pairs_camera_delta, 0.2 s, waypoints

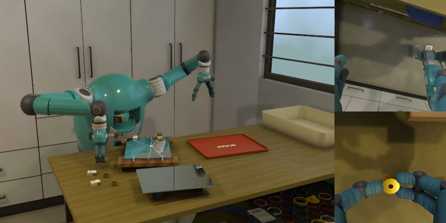R -287 215 1607, 0 97 25, 13 25 -96, 15, tips 0 -17 129, 12 15 131, -12 15 130. L 210 -87 2166, 0 96 26, -79 16 -59, 126, tips 0 75 145, 12 -74 147, -12 -74 147. Base. Camera 640, 0 -97 -26

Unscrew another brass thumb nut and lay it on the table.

R: position x=+0 y=+16 z=+4 rotation rx=+0.0 ry=+1.9 rz=+0.2 grip=-15 thumb thumb_x=+0 thumb_y=+8 thumb_z=-4 index index_x=+0 index_y=-8 index_z=-4 middle middle_x=+0 middle_y=-8 middle_z=-4 | L: position x=+0 y=+0 z=+0 | base forward=+0 left=+0 turn_left=+0.0
